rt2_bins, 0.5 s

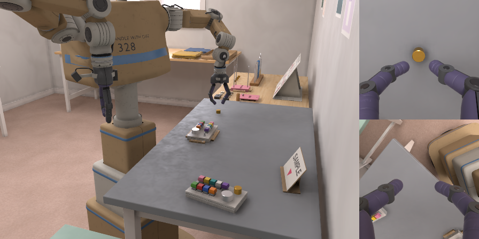R 283 -319 1062, 0 0 -100, -88 47 0, 42, tips 0 -30 146, 0 29 146. L 177 456 901, 0 0 -100, 65 76 0, 25, tips 0 21 146, 0 -21 147. Base. Camera 1040 -880 1378, -60 72 -34, 77 64 -1

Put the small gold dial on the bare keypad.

0 128 128 128 128 128 128 171 128 128 128 128 128 128 129 127 125 128 128 128 193 128 130 128 128 125 128 128 128 128
